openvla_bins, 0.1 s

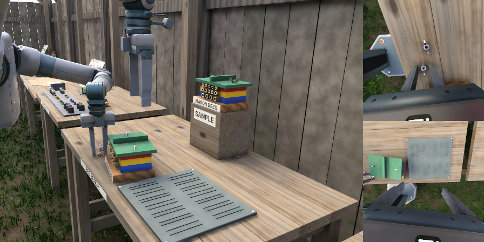R -114 -67 859, -2 96 28, 35 27 -90, 128. L -341 129 1298, -2 96 27, 91 -10 41, 35. Base. Camera 495, 2 -96 -28

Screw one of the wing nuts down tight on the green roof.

128 128 128 128 128 128 255 128 128 128 128 128 128 71 128 128 128
